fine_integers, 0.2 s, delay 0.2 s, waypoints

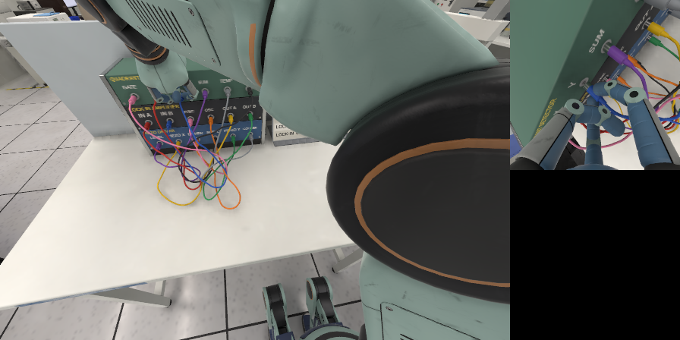R 544 321 1076, 60 2 -80, -80 -3 -60, 17, tips 0 28 102, 11 0 143, -11 3 143. Base. Head -9 49. Camera 95 198 1276, 65 -10 -75, -15 -99 0
54447,32093,107636,-18836,18130,-6060,1718,0,2776,10158,1074,-22,14318,-1096,260,14303,0,0,0,-1501,8514

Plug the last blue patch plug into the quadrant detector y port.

55664,32112,107636,-18822,18114,-6075,243,0,2773,10057,-810,-323,13242,611,-268,13260,-2,-73,0,-1529,8509
